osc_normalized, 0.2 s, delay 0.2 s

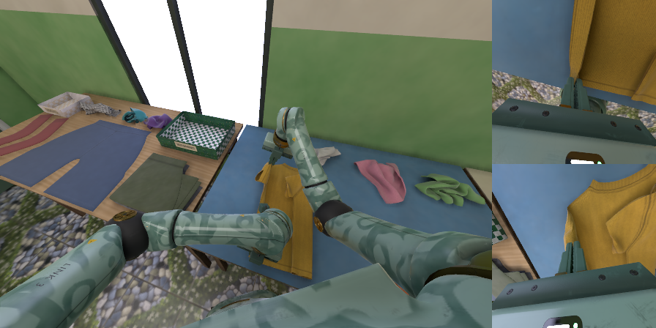R 543 -231 892, 15 10 -98, -54 -83 -17, 2. L 260 -75 821, 7 13 -99, -54 -83 -14, 4. Base. Head -14 49. Camera 140 -19 1379, 64 -16 -75, -25 -97 0

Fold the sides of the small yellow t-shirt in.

[-0.070, -0.115, -0.040, 0.049, -0.052, 0.002, 0.96, -0.018, -0.033, -0.010, 0.043, -0.023, -0.001, 0.96, 0.000, 0.000, 0.000, 0.000, 0.000]
